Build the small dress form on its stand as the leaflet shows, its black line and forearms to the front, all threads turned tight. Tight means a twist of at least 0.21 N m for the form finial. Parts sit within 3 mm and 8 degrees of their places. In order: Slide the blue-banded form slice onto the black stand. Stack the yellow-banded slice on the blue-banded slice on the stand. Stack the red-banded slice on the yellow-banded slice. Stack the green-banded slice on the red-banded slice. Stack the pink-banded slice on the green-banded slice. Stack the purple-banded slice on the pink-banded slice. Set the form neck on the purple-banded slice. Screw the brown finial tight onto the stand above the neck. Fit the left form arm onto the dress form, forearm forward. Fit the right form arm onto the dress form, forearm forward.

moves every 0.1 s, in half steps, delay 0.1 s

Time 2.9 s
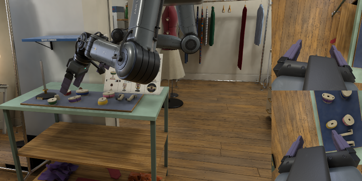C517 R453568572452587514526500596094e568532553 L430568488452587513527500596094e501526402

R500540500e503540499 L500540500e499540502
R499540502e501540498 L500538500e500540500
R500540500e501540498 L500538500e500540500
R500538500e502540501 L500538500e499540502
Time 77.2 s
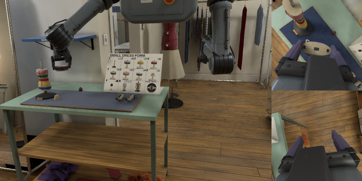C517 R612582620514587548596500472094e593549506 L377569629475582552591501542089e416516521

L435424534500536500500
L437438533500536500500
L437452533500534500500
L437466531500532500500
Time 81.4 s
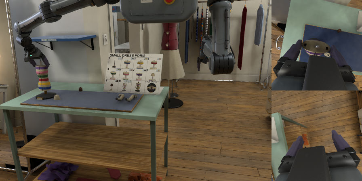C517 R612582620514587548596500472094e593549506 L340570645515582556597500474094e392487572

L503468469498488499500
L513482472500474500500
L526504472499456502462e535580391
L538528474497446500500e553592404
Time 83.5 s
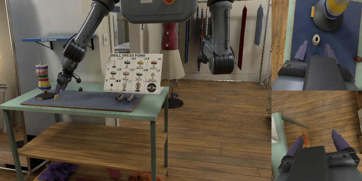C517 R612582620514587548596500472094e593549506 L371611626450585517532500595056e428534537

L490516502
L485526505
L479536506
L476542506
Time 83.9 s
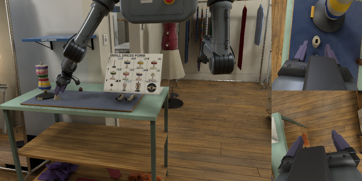C517 R612582620514587548596500472094e593549506 L368615627450585517532500595056e427535539

L475540508500502500460
L482528506500502500460
L490516502500500500460
L496508502500500500460
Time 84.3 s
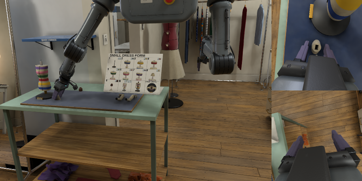C517 R612582620514587548596500472094e593549506 L363623628450585517533500594043e426535545

L499504502500500500464
hold
hold
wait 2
L495474496
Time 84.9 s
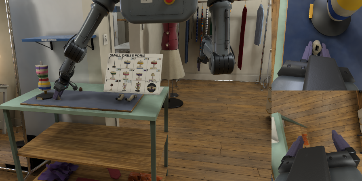C517 R612582620514587548596500472094e593549506 L363623629450585517533500595029e426535547

L487442491
L469396484e491486461
L454360477500498500500e497488463
L441352473e505498485
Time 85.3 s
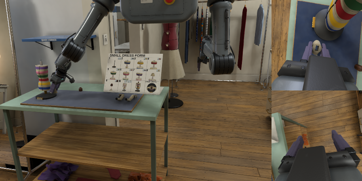C517 R612582620514587548596500472094e593549506 L357602625450585517532500595029e425533539

L439364476500496500500e504508517
L441378486e499512541
L446390496500496500500e493510560
L455402506e487504573
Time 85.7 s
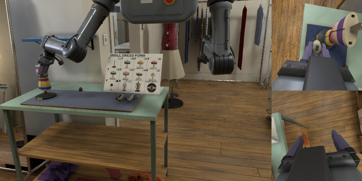C517 R612582620514587548596500472094e593549506 L345577622449585517531499595029e426535542

L463414519501496498500e483496578
L471428531
L479438540500496500500
L487450549
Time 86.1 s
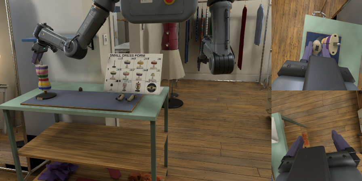C517 R612582620514587548596500472094e593549506 L338559627450585516529499596029e423534558

L493460560500498500500
L499472565500498500500
L504484564500498500500
L505492549
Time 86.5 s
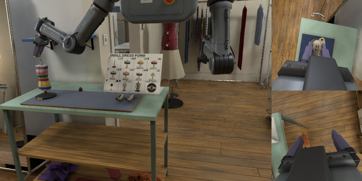C517 R612582620514587548596500472094e593549506 L337551640449585515527499596029e418530570

L505496531
L504500514
hold
hold
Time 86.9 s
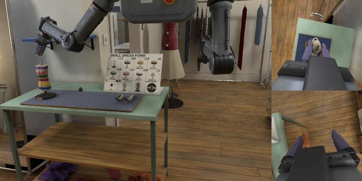C517 R613582620514587548596500472094e593549506 L338551646449585515526499596029e417528574

hold
L500508500500498500500
L500518500
L500524500
L501528498
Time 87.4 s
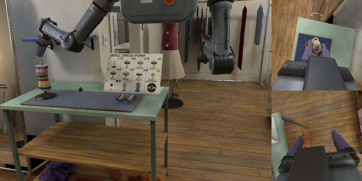C517 R612582620514587548596500472094e593549506 L338554646449585514526499597029e416528572

L501526498
L498520499
L500518500
L500518500e492496491
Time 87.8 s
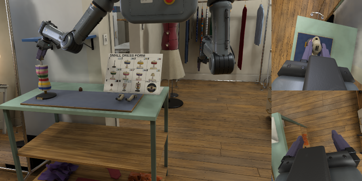C517 R613582620514587548596500472094e593549506 L338559646449585515526499597029e416528570

L500520500e492494491
L500518500
L500518500
L498520499
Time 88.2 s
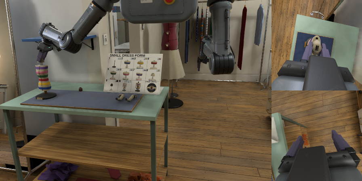C517 R613582620514587548596500472094e593549506 L338563646449585514526499597029e415527568

L500516500
L499518502
L500514500
L500508500
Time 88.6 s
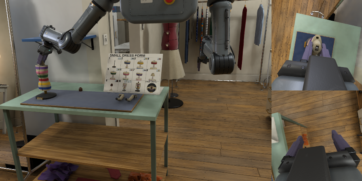C517 R613582620514587548596500472094e593549506 L338567646449585514525499597029e414527566

L500504500
hold
hold
L500502500500500500519
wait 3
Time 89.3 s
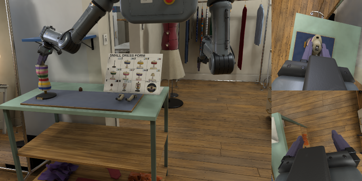C517 R612582620514587548596500472094e593549506 L338567646449585515526499597029e414527566

hold
hold
hold
hold
L507486498
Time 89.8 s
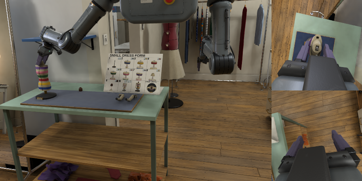C517 R612582620514587548596500472094e593549506 L338568646449585515526499597048e414527565

L521472494500500497500
L550468482498494490500
L580476468496488483500
L600510457495482472500
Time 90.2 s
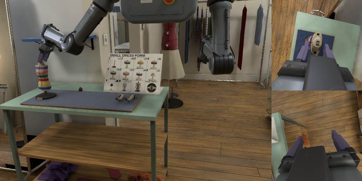C517 R612582620514587548596500472094e593549506 L344563643451586513524498597048e419531568

L611548450493476462504
L611572456495470459500
L605580466497468461500e587522540
L593582480497468463500
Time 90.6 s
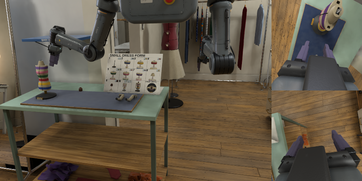C517 R613582620514587548596500472094e593549506 L367570633473596504506497600049e444542582

L583578495502468467500
L574572508502468473500
L564568520504468477500
L552564534504468483500
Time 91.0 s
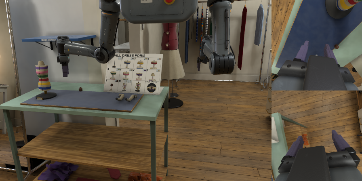C517 R613582620514587548596500472094e593549506 L385587631497600501482499598052e457545585

L540558545503468487500
L530554557504468493500
L521550571503468497500
L511546586500470500500
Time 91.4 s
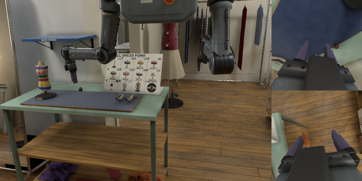C517 R613582620514587548596500472094e593549506 L395601641507600504458499591052e458546583

L500542595499470504500
L491536600498470506500
L488530595496474507500
L486518575496482507500
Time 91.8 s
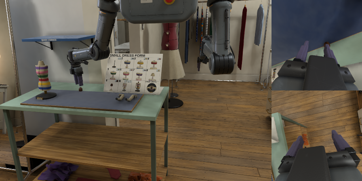C517 R613582620514587548596500472094e593549506 L396611661505600503437500578052e447541589

L488510548496488507500
L493504520
L498500506
hold
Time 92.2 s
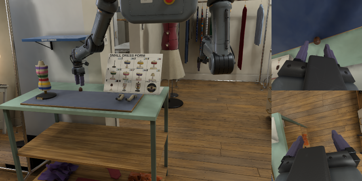C517 R612582620514587548596500472094e593549506 L394614672500600501430500571052e440533599

hold
hold
hold
L500506500
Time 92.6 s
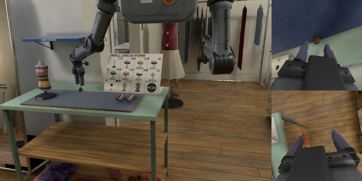C517 R612582620514587548596500472094e593549506 L394614672500600501430499571052e440533599

L500512500
L500522500
L500532500
L500538500501500498500
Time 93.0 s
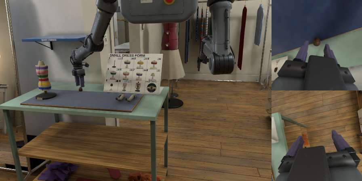C517 R612582620514587548596500472094e593549506 L394618672500600501430499571052e440532600

L499536502501500498460
L499524502502500501460
L500514500502500501460
L501508498
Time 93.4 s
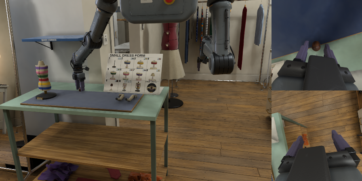C517 R612582620514587548596500472094e593549506 L394624673500600502430499571052e438528604

hold
L500500500500500500460
L500500500500500500472
hold
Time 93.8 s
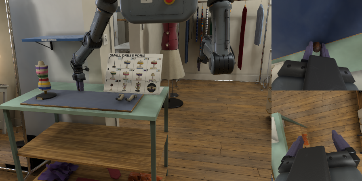C517 R612582620514587548596500472094e593549506 L394625673500600502430499571026e437528604

hold
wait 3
L502474491500502500500e502524470
L503446479500506500500e516546445
L502444454498512499500
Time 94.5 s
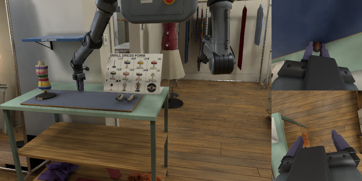C517 R613582620514587548596500472094e593549506 L394623672500600502430499572026e438530601

L505448436498516499500
L504450422497520500500
L504452412497524500500
L504454409497526500500
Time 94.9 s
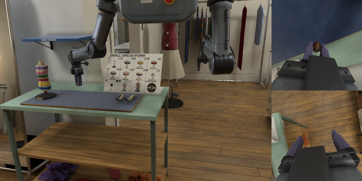C517 R613582620514587548596500472094e593549506 L395610659500600502439499580026e445541587

L503460410497524500500
L503468416497522500500
L504476427497520500500
L502486449498514499500
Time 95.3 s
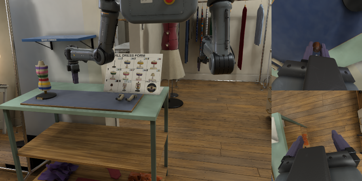C517 R612582620514587548596500472094e593549506 L395600638499600501457499590026e459548577

L502492470498508499500
L502496486
hold
hold
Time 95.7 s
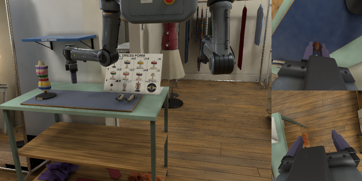C517 R612582620514587548596500472094e593549506 L395599632500600500461500592026e462548576

hold
L500498500
R500490500e500490500 L500490500e498488506
R500472500e500474500 L500474500e498472506
R500458500e502462501 L499458502e500460503
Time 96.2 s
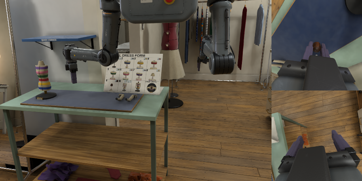C517 R613580620514587548596500472094e593546506 L396597632500600500461500592026e461545577

R500454500e503458500 L500454500e502458501
R500456500e502458501 L500456500e502458501
R500466500e497460500 L500466500e497460497
R500484500e496474499 L500482500e497474495
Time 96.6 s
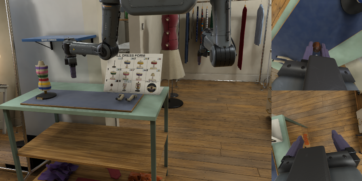C517 R613570620514587548596500472094e593537506 L395587632500600500461500592026e461536577

hold
hold
hold
hold
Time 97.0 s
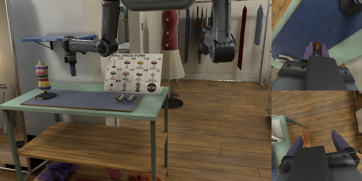C517 R613570620514587548596500472094e593536506 L395586632500600500461500592026e461535577

L487486502
L471470507500498500500
L447446513500492500500
L428428517500490500500
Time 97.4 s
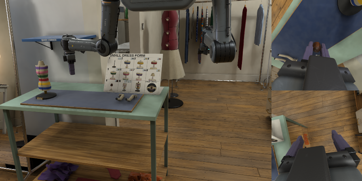C517 R613569620514587548596500472094e593536506 L391581633500600500460500592026e458533582

L414422521500488500500
L408426521502488501500
L407434520502488501500
L407444520502488501500
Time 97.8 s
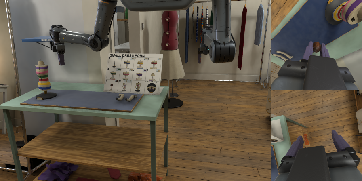C517 R613569620514587548596500472094e593536506 L375567637500600501453499588026e446527590

L405454522500488503500
L405464522500486503500
L412476520502488501500
L422486518502490501500
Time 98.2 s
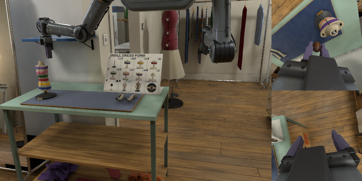C517 R613569620514587548596500472094e592536506 L354556642500600501444499583026e426515594

R500500500 L443494512502492501500e443442502
L465498507
L483500504502498501500
hold
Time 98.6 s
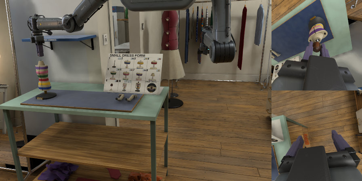C517 R612570620514587548596500472094e593536506 L340554645499600501440499580026e413502594

hold
hold
L501512498
L501524498
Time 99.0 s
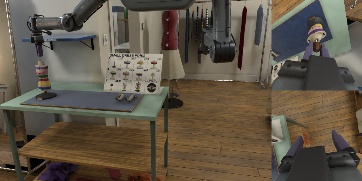C517 R612569620514587548596500472094e593536506 L340554646499600502439498579026e413501594

L501528498
L500522500
L499516502
L500510500
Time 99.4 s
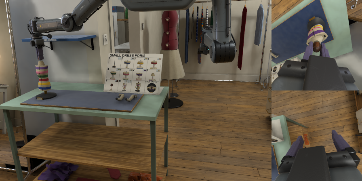C517 R612569620514587548596500472094e593536506 L340560645499600501439498579026e413502593

L500504500
hold
hold
L500502503500522500500
L500502503500548500500
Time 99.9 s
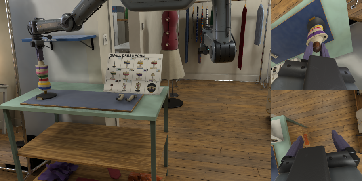C517 R612569620514587548596500472094e593536506 L340561645499600501441498581026e412501593

L502502501500574500500
L502502501500594500500e473466495
L500502503500602500500
L500502503501606498500
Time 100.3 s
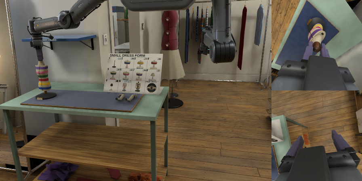C517 R612570620514587548596500472094e593536506 L340561645500600501488499599026e408497593

L502502501501606498500
L502502501500606500500
L500502503500604500500
L500502503501604498500
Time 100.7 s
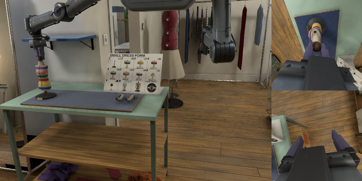C517 R612570620514587548596500472094e593536506 L340561645501600501571499571026e402485594

L502502501501606498500
L502504501500606500500
L502504501500606500500
L502504504500604500500e503504503
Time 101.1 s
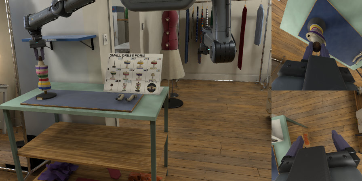C517 R612569620514587548596500472094e593536506 L340561645501600500600499498026e401480595

L502504504500604500500e504508501
L502504501500606500500
L502504501500606500500
L503504503498606499500e503508500
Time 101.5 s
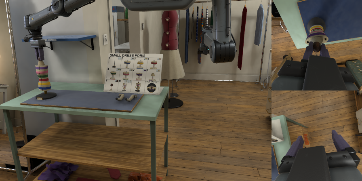C517 R612569620514587548596500472094e593536506 L340561645501600499575499434026e401480595

L503504503498606499500
L502504501500604500500
L502504501500606500500e500498503
L503504503498602499512
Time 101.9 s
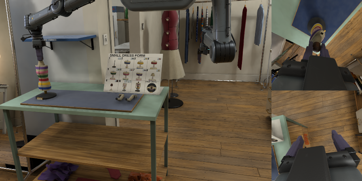C517 R612569620514587548596500472094e593536506 L340561645499600498504498400026e401480595

L503504503498582499500
L502504501500558500500
L502504501500532500500
hold
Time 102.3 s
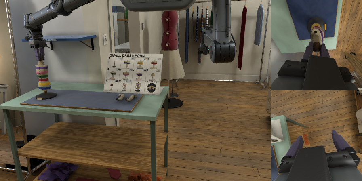C517 R612569620514587548596500472094e593536506 L340561645499600499445498417026e401479596

hold
hold
L500500500
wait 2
L500500500500478500500
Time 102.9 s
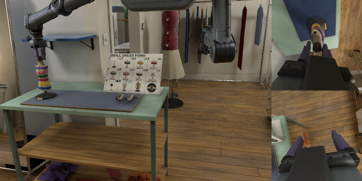C517 R613569620514587548596500472094e593536506 L340561646499600499441498419038e401479596

L500500500500452500500
L500500500500428500500e503510497
L500500500500408500500
L501500498500398500500
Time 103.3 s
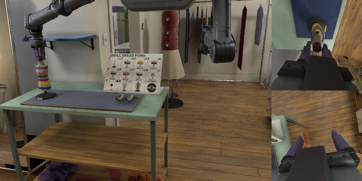C517 R612569620514587548596500472094e593536506 L340561646500600498480498402038e401481596

L500500500499396502500
L500500500499396502500
L502500501500396500500e504516495
L501500498500396500500
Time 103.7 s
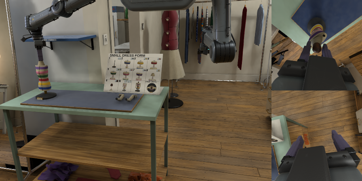C517 R612569620514587548596500472094e593536506 L340561646500600498548498413038e402482595

L501500498500396500500
L500500500500394500500e511528493
L499500502500396500500
L500500500500396500500
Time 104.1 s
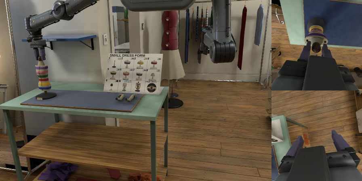C517 R612569620514587548596500472094e593536506 L340561646502600499597498475038e403487594

L500500500500396500500
L500502500500396500500
L500502500500396500500
L500500500499396502500
